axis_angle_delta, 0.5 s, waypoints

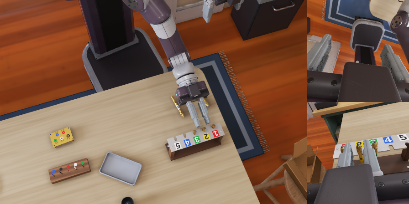R 662 15 110, 98 -14 -17, -14 -99 0, 22. L 425 189 293, 0 0 -100, 0 -100 0, 94. Camera 934 -298 1179, -35 18 -92, 45 90 0

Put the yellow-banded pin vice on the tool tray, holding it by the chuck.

right position: 1.6 -0.2 -0.3; rotation: 0.72 -0.52 0.46 0.4
left position: 0.0 0.0 0.0; rotation: 0.46 0.89 0.07 0.1
